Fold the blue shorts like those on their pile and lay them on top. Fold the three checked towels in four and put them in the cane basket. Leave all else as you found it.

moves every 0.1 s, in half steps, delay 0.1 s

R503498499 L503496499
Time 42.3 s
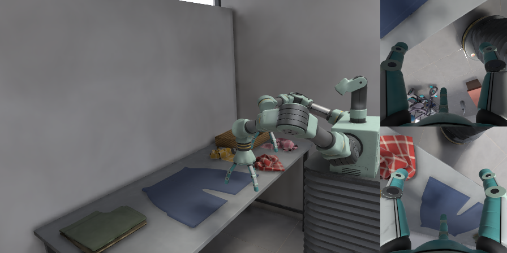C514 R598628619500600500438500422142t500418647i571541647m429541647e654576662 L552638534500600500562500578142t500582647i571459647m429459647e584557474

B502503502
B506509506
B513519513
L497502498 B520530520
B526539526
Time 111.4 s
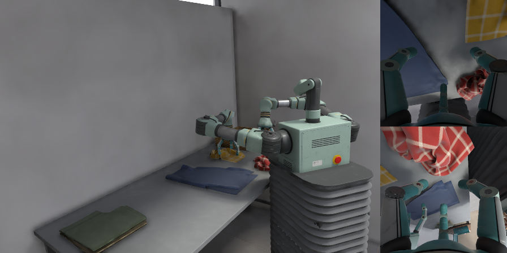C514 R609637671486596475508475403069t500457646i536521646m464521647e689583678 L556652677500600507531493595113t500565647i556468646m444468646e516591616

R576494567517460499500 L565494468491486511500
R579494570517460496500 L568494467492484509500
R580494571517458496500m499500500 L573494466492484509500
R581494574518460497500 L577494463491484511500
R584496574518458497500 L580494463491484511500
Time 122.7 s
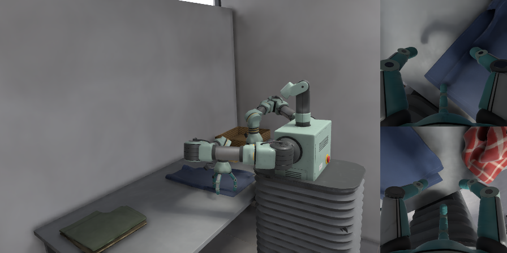C514 R588651636505600499599495485070t500457646i537521646m463521647e631583689 L531675592491598481443510582114t500565646i556468646m444468646e500602545

R523520474 Lt500500501
R517520480498500496500
R514520485 Lm500500501
R511520490
R510522492
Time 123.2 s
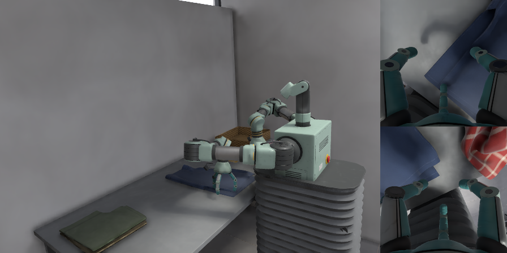C514 R592656632506600498599493485070t500457646i537521646m463521647e629587689 L531675592491598481443510582114t500565647i556468646m444468647e500602545

R507522493 Lt500499500
R506522494
R506522494
R506520494
R506520494
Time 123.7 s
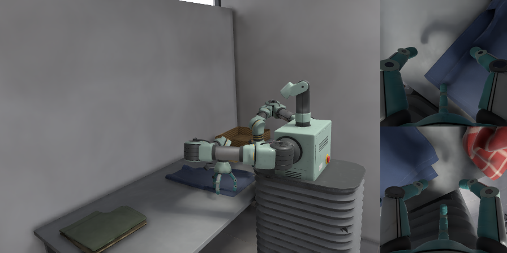C514 R593661631507600498599493485070t500457646i537521646m463521647e628590689 L531675592491598481443510582114t500565647i556468646m444468647e500602545

R505522496 Lm500500499
R505522496
R505522496
R503522495
R503522495e496510502
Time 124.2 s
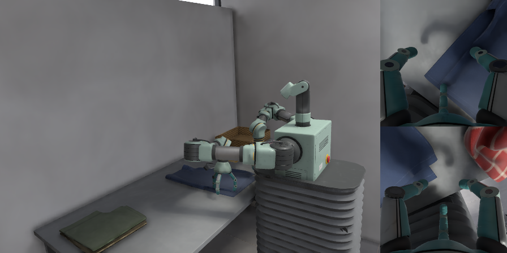C514 R594665631507600498599493485070t500457646i537521646m463521647e627594690 L531675592491598481443510582114t500565647i556468646m444468646e500602545

R502520497 Lm499499500
R504516498
R501514498
R501514498
R501512498
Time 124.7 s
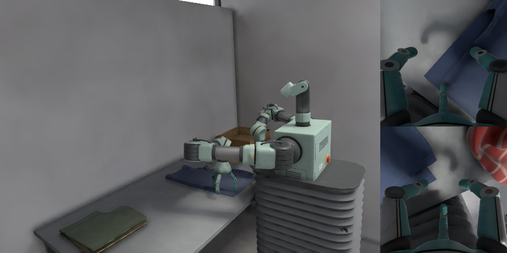C514 R594670630507600498599493486070t500457646i537521646m463521647e626595690 L531675592491598481443510582114t500565647i556468646m443467646e500602545

R502510497
R502506497 Lm500500501
R501504498
R501502498
hold
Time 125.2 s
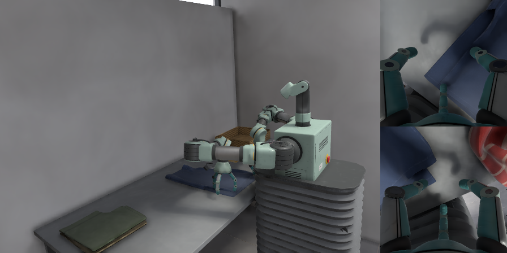C514 R594672630507600498599493486070t500457646i537521646m463521647e625597690 L531675592491598481443510582114t500565647i556468646m444467647e500602545

hold
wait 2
R504504498
R505510496
R506516494 Lm500500499
R506516494
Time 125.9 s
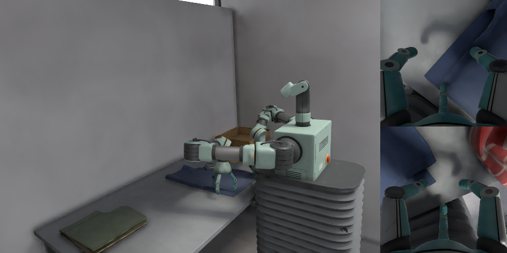C514 R595673630507600498599493485070t500457646i537521646m463521647e625598690 L531675592491598481443510582114t500565647i556468646m444467647e500602545

R506516494
R506516494
R505514496
hold
R502506497
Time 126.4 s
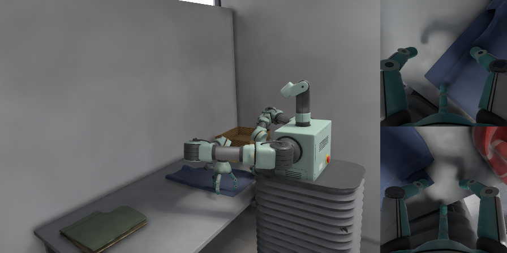C514 R595676629506600498599493486070t500457646i537521646m463521647e625601690 L531675592491598481443510582114t500565647i556468646m444467646e500602545

hold
hold
R504502498
Lm499501501
Rt500499501
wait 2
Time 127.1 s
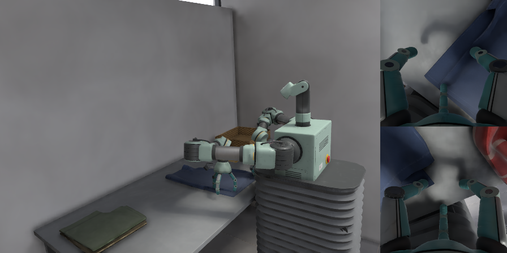C514 R595677629505600498599494485070t500457646i537521646m463521647e625601690 L531675592491598481443510582114t500565647i556468646m443468647e500602545

L499500497500498500500
Rt500500501 L499500494
L497500489
L495498485m500500499
L493498481
R501502498 L493498481
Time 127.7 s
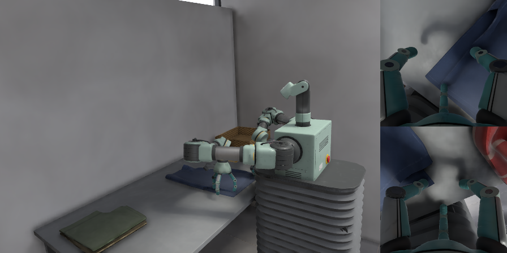C514 R595676629505600498599495485069t500457647i537521646m463521647e625601690 L530675590491598481443510581114t500565647i556468646m443468646e499602543

L493498481m501499500
L494498482
Rt500499500 L494498482
R504502498 L496498481
L496498481
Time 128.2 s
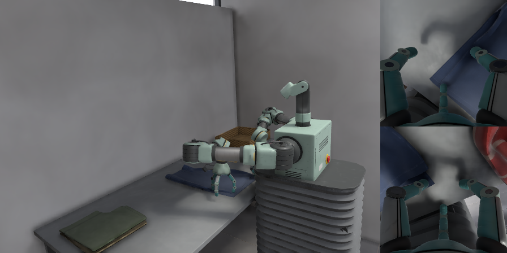C514 R595676629505600498599494485069t500458647i537521646m463521647e625601690 L529675587491598481443510581114t500565647i556468646m444468646e498602540

L494498482
Rt500499500 L495498485
L496498488t500498500
Lm500499501
hold
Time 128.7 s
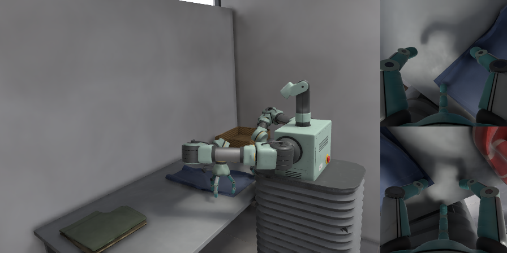C514 R595676629506600498599494485070t500457646i537521646m463521647e625601690 L528674584491598481443510581114t500565646i556468646m444467646e498602537

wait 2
R501500498 L501496498t500496501i496502500m502501500
R501496498 L501494498501500498500t500488500i489506500m509505499
R501490498 L501490498i489506500
R501486498500500500500 L499486497501502498500i489506501m510506500
R501480498 L499482497503502499500t500496500i490506500m511506500
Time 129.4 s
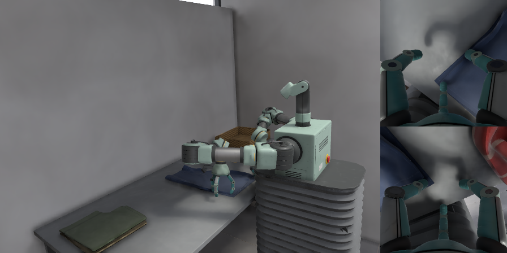C514 R595676629506600498599494485070t500456647i537521646m463521647e625600690 L528674584492598482443510581091t500553646i545474647m452472646e498601536

R503476499502500501500 L498478499504504498500t500497500i496503500m510506500
R503472499t500501500 L500476500504504498500t500495500i496503500m504503500
R501470498502500501500 L499476502504506498500m504502500
R501468498501500503500 L499476502504506498500t500495500
R500468500 L496476502505506496500t500495500m502501500
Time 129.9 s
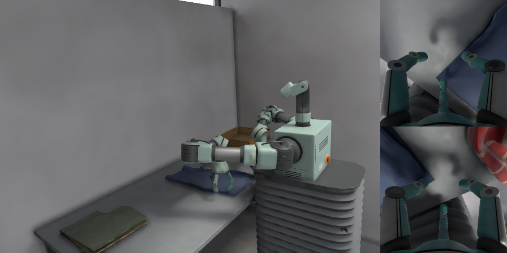C514 R595671629505600498599494485070t500457647i537521646m463521647e625597690 L527670584493598484445509583074t500547647i538478647m462478647e497599534

R496470502502500504500 L495478504505506496500t500494500i492504499m508505499
R491472504 L491480506505506496500t500482496i476513493m524514493
R478472512 L486482510504506498500t500499500i501499500m499500500
R466472521501500503500 L482482514504506498500
R453472530 L477482521504506498500
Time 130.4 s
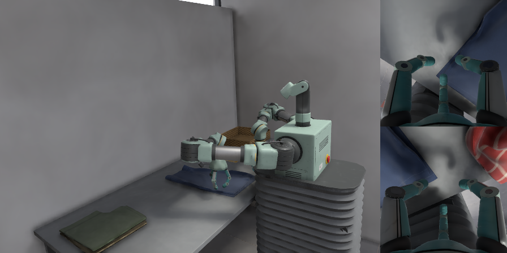C514 R592665631504600499599496485070t500457647i537521646m463521647e627592689 L525666586494599487449508586059t500540646i532482646m469482646e497597532

R444474536 L472484525505506496500
R437474541501500503500 L470484529505506496500
R430478544 L468486529507506497500
R427480544 L466488531506506499500
R426484546501500503500 L466490531506506499500
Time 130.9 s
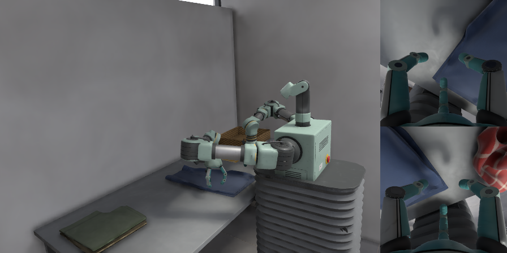C514 R579661639502600499599498485070t500457647i537521646m463521647e626589689 L519663592496600491453506588069t500542647i537479647m463479646e497595532

R431488542 L468492529504506498500
R435492540502500504500 L470494529504506498500
R440496536 L471498527506506499500
R441500534 L472500525506506499500
R444504533 L473502524506506499500
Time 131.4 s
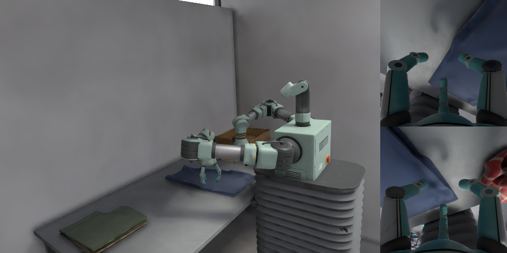C514 R566660647501600500599499485070t500457647i537521646m463521647e622588687 L512663598498600494457504590069t500542647i537479647m463479646e498595533

R444508533 L473504524504504498500
R445512532 L475506525504504498500
R445516532 L475508525504504498500
R446520530 L476510523506504499500
R449522529 L476512523506504499500
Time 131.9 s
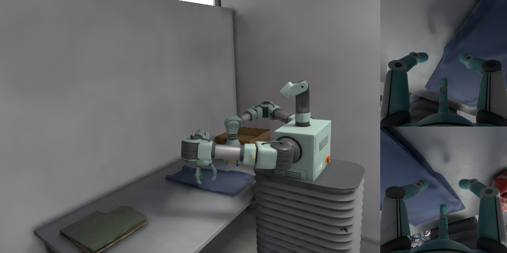C514 R554662654501600500599499485070t500457647i537521646m463521647e616590685 L507664603499600497460503592069t500542647i537478647m463479646e498597536

R454522525 L478512519
R457522523 L481512519503504499500
R464520520 L483510515503504499500
R471518517 L487510513
R477514514 L489508510503502499500
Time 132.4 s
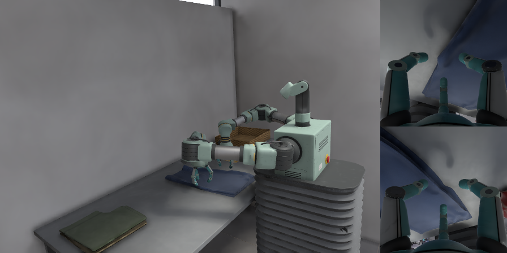C514 R545667659501600500599499485070t500457647i537521646m463521647e610593682 L503667607500600499462501593069t500542647i537478647m463479646e498599538

R483510508 L493506507
R491506504
R496502502
hold
hold
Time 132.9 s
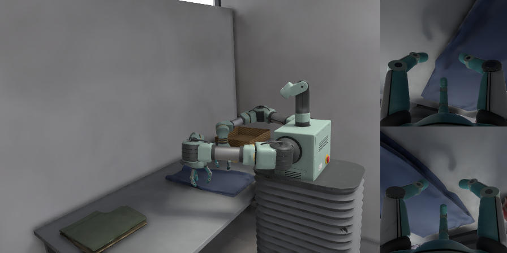C514 R543669660501600500599499485070t500457647i537521646m463521647e608595681 L502668608500600500463500593069t500542647i537478647m463479646e498600538

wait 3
R501502498 L501502498
R502510497 L499510497
R500520496 L499520497
R500526496 L498526496
R500526496 L499528494
R499526497 L499528494
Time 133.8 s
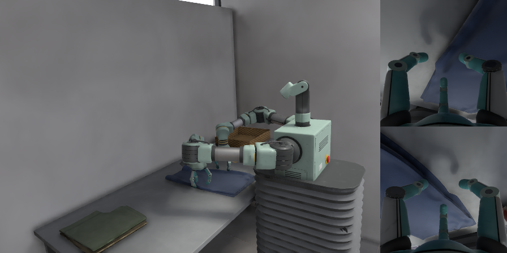C514 R543672660501600500599499486070t500457647i537521646m463521647e608597681 L501672608500600500463500593069t500542647i537478647m463479646e498602538

R500526496 L500528496
R499526497 L500528496
R501524498 L499524497
R501518498 L501518498
Rt500499500 L501516498t500501500
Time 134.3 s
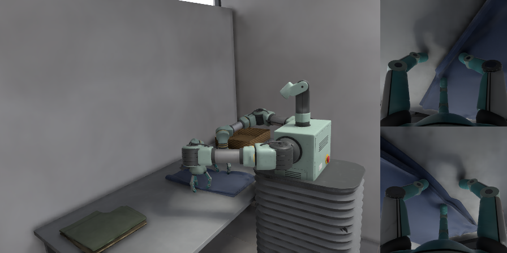C514 R542677659500600500599500485069t500458646i537521646m463522646e607600681 L501677607500600500463500593069t500542646i537478647m463479646e498605538

R503510499 L501512498m499499501
R503508499 L499508497
hold
Rt500499501 Lt500502501
R503506499t500498501m498500502 L502506497
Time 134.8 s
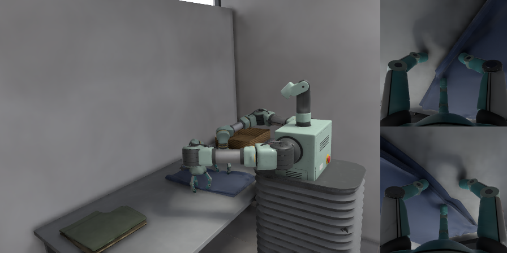C514 R542677659500600500599500485069t500458646i537521646m463522646e607600681 L501677607501600501463500593069t500542646i537478647m463478646e498605538

Lm499500502
hold
Lt500502501
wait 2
Rt500505500i496497500m504497500 Lt500495500i496503500m505502500
R501506498 L503506499
R499506497t500505500m504497500 Lt500494500i496503500
Rt500505500i496498500m504497500 L504506500t500494500i495502500m505503500
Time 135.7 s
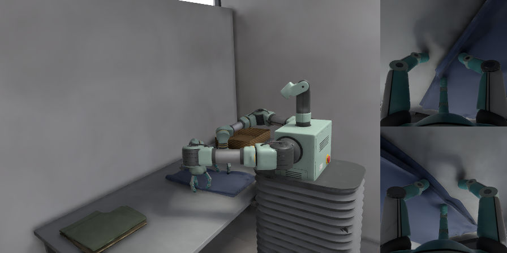C514 R542677659500600500599500485064t500460647i534519647m465521647e607600681 L501677607501600501463500593064t500540647i534481647m465480647e498605538

R500506496t500505500i496498500m504497500 L504506500t500494500i495502500
Rt500505500i496498500m504497500 L504506500t500494500i495502500m504503500
R502506497t500505500i496498500m504497500 L504506500t500494500i496503500m504503500
R502506497t500505500i496498500m504497500 L504506500t500494499i496503500m504503500
R502506497t500505500i496498500 L504506500t500493499i496503500m504503500
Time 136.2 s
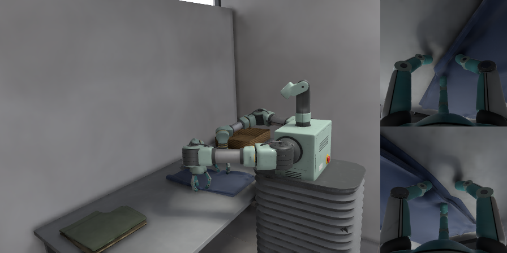C514 R542677659500600500599500486054t500465647i528516646m469519646e606600681 L501677608501600501463500593053t500534647i528484647m469481647e498605538

R500506496t500505500i496498500m504497500 L504506500i496502500m504503500
Rt500505500i496498500 L504506500t500495500i495502500m504504500
R502508497t500506500i496498500m503497500 L504506500t500495500i495502500m504504500
R502508497t500506500i496498500m503497500 L504506500t500495500i496503500m504504500
R502506497t500506500i496497500m503497500 Lt500494500i496503500m504504500
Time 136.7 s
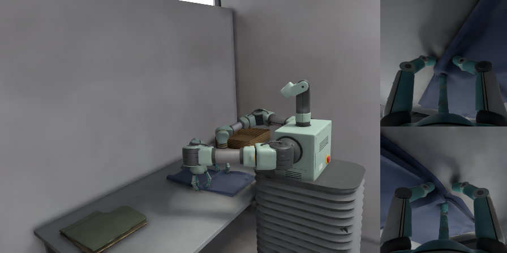C514 R541677658500600500599500486042t500472647i523513646m472517646e606600680 L502677609501600501463500593041t500528647i521487647m473483647e498605539

R502508497t500506499i496497500m503497500 L504506500t500494500i496503500m504504500
R502508497t500506499i496497500m503497500 L504508500t500494500i495503500m504504500
R502506497t500505500i496498500m503497500 L504508500t500500499i495503500m504504500
R502506497t500504500i496498500 L506506499i495503500m504504500
R502506497t500504500i496498500m503497500 L506506499i495503500m504504500
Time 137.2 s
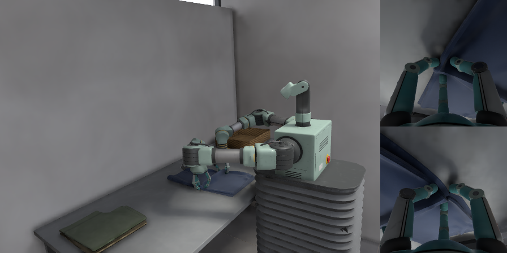C514 R541677658500600500599500486030t500478647i517510647m476515646e605600680 L502677609500600501463500593030t500524647i515492647m477485647e498605540

R502508497t500505500i496498500 L504506500i495503499
R502508497i496498500m503497500 L505506503i495503499m504503500
R502508497t500505500i495497500 Lt500501501i495503500m504503500
R503508495t500499500i495497500m503497501 L505506503i495502500m504503500
R503506495i495497500 Li495503499m499501500
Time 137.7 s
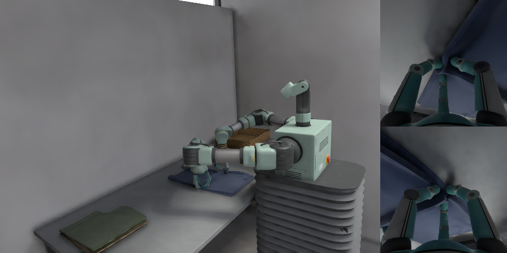C514 R540677657500600500599500486020t500484646i511507647m479513646e605600680 L503677610501600500463500593023t500525646i510495647m481488647e498605540

R503508495i495497499m503497500 L503506502t500501500i494503499
Ri494497499m504497500 Li494503499
R501508498i494497499m504497500 Li494503499
Rm503497500 Li497501498
R503506499i494497499m499499500 Lt500488495i483509487m515510492
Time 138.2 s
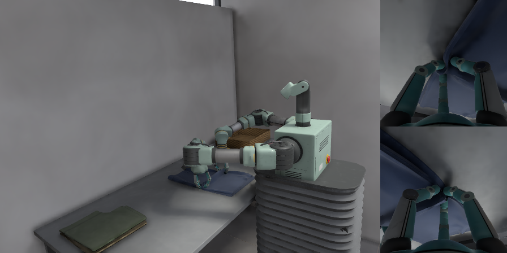C514 R540677656500600500599500485014t500482646i506503648m483511646e604600679 L503677610500600500463500593020t500525646i504498647m480487646e498605541

Rt500505499i491495495m507495497 Lt500475488i471516473m530518480
Rt500518491i476486480m523486486 Lt500469482i466519462m536522470
Rt500528482i466480464m535479472 Li468517465m534519472
R503504499t500528480i465480460m537479468
Rt500524483i466483462m536482469
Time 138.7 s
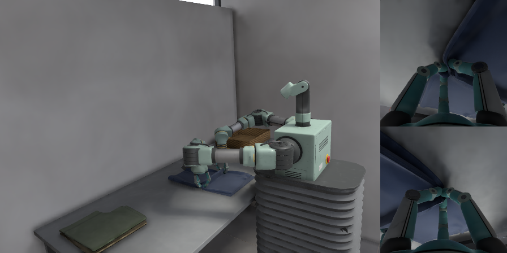C514 R540677656500600500599500485002t500491642i501498644m486505644e604600679 L503677610500600500463500593009t500518644i499502643m486492643e498605541

Ri466483463m536482470
hold
R503502499
R503496499 L503496499
R503490499 L503490499
R503478499 L503476499
R503466499 L502464497
R503456499 L504454498
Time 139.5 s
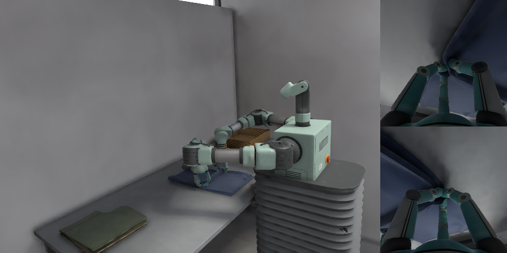C514 R540676657501600500599499485001t500491642i501499644m486506644e604599679 L503676610500600500463500593009t500518644i499502643m486492643e498604541

R503452499 L502452497
R503450499 L503452499
R503452499 L501454498500502500500
R502452501 L503452499
R503454499 L501452498
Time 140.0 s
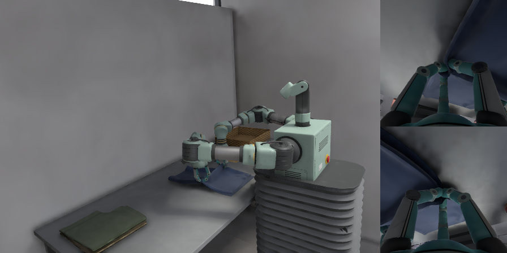C514 R540667657501600500599500486001t500491642i501499645m486506644e605593679 L503667610500600500463500593009t500518644i499502643m486492643e499598540

R503452499 L503452499
R501454498 L501454498
R501460498 L503460499
R501468498 L501468498
hold
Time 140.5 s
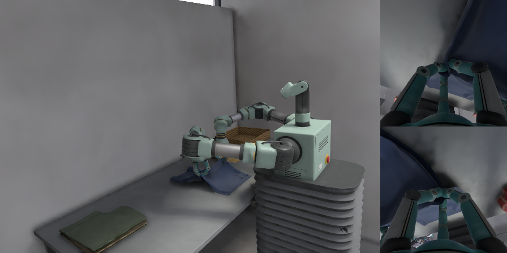C514 R540658657501600500599499485001t500491642i501499645m486506644e606588678 L503658610500600500464500593009t500518644i499502643m486492643e499593539

hold
L503494499
R503496499 L503496499
hold
hold
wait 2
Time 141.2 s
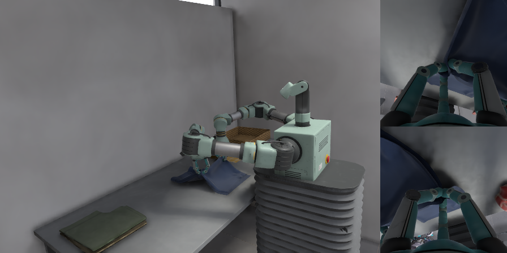C514 R540657657501600500599499485001t500491642i501499645m486506644e606587678 L503657610500600500464500593009t500518644i499502643m486492643e499592539

R504498500
hold
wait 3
R503490499499500502500 L501490498
R502482501 L501482498501500503500
R502468501501500503500 L501468498
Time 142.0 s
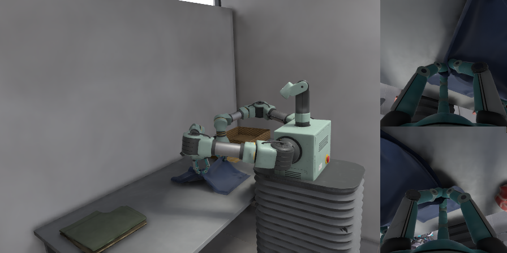C514 R540656657500600500599500485001t500491642i501499645m486506644e607587679 L503656610500600500464500593009t500518644i499502643m486492643e499592539

R502458501 L503458499502500504500
R501446498502502504500 L502446501502500504500
R501436498502500504500 L502438501502500504500
R500430500504500505500 L500432500502500504500
R502430501504500505500 L500430500504500505500
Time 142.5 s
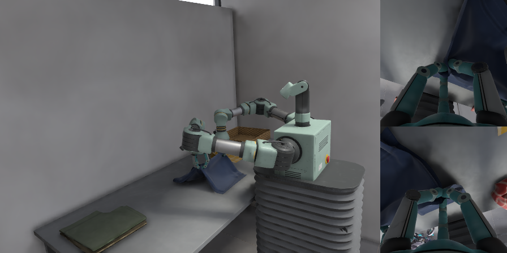C514 R540646657498600501599502485001t500491642i501499645m486506644e608581678 L503646610498600501464498593009t500518644i499502643m486492643e500586539

R502430501504500505500 L500428500504500505500
R502430501504500505500 L502428501504500505500
R501428498502500504500 L502428501504500505500
R500428500504500505500 L503430499
R500428500 L501430498504500505500
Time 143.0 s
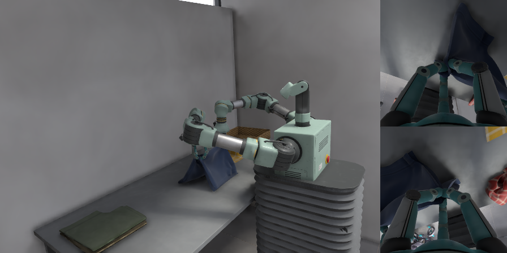C514 R540632657495600504599506485001t500491642i501499645m486506644e610572676 L502633611495600504464494593009t500519644i499502643m486492643e502577537

R502430501504500505500 L500430500
R503430499504500505500 L500428500504500505500
R501430498504500505500 L502428501504500505500
R500428500504500505500 L503428499503500507500
R500430500502500504500 L503430499
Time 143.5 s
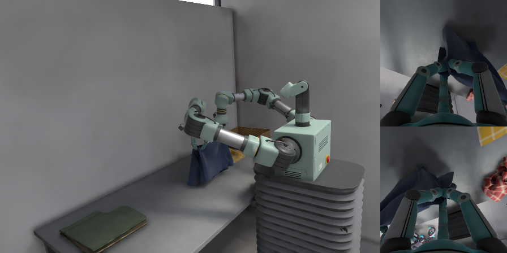C514 R539619658492599507598509485001t500491642i501499645m486506644e612564673 L502619611492599507464491593009t500519644i499502643m486492643e505569537

R502436501502500504500 L500436500502500504500
R502444501502500504500 L502444501502500504500
R503454499502500504500i466481462 L502456501
R503466499 L503466499
R503478499 L501478498
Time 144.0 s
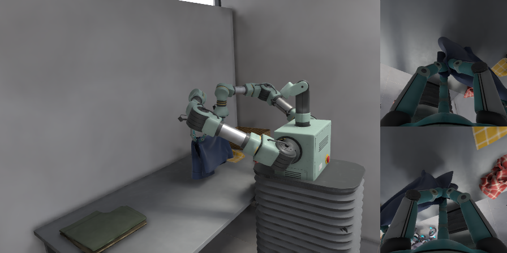C514 R539608658489599508598512486001t500490642i501499645m486506644e613559670 L502609611489599508464489593009t500519644i499502643m486492643e509563537

L501488498502500501500
hold
hold
hold
hold
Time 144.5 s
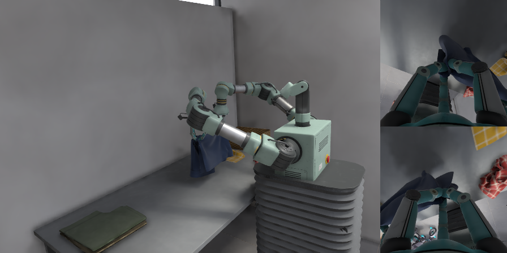C514 R539607658489599508598512486001t500490642i501499645m486506644e614558669 L501607611489599509464488592009t500519644i499502643m486492643e509563537

hold
hold
hold
hold
hold
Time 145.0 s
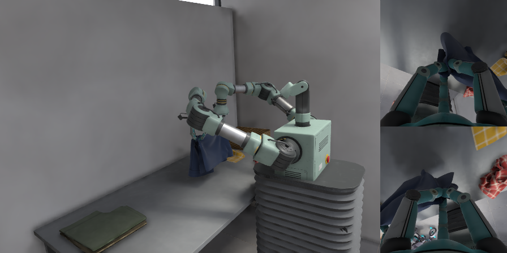C514 R539607658489599508598512486001t500490642i501499645m486506644e614558669 L501607611489599509464488593009t500519644i499502643m486492643e509563537

hold
hold
hold
hold
hold
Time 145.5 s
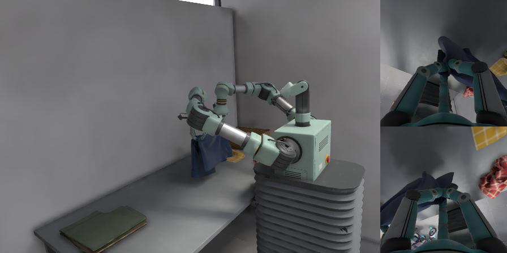C514 R539607658489599508598512486001t500490642i501499645m486506644e614558669 L501607611489599509464488593009t500519644i499502643m486492643e509563537

B500501500
B500505500
B500512500
B500520501
R498496492 B500527501
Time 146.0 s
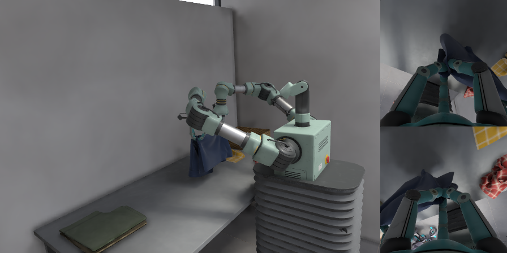C514 R537607656489599508598512486001t500491642i501499645m486506644e611558666 L500607609489599508464488593009t500519644i499502643m486492643e506563533

B500533501
B500540501
B499546501
B499552501
B500556501
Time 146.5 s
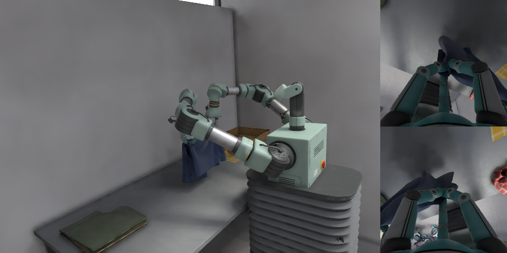C514 R524607639489599508598512486001t500491642i501499645m486506644e598558650 L486607592489599508464488592009t500519644i499502643m486492643e494563517

B500562502
B500566502
B499570502
B499572502
B499575502
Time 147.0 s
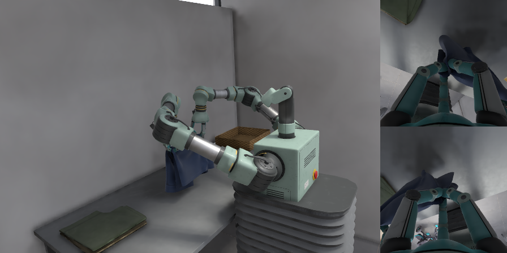C514 R502607613489599508598512487001t500491642i501499645m486506644e577558624 L465608565489599509463488592009t500519644i499502643m486492643e473563491

B500577502
B500578501
B499578502
B499577502
B499576502
